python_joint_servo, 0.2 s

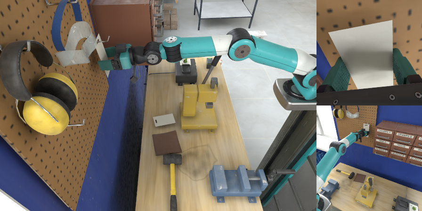R joints -3 61 40 3 -4 1, 1051 -71 616, 99 0 -11, 0 100 0, 73. Torso joints 980. Camera 813 630 1090, 4 -69 -72, -100 -2 -4
arm.servo_j([-0.050, 1.061, 0.696, 0.048, -0.075, 0.011])
arm.gripper.move(0.073)
torso.move(0.980)

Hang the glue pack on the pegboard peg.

arm.servo_j([-0.050, 1.096, 0.644, 0.048, -0.080, 0.006])
arm.gripper.move(0.070)
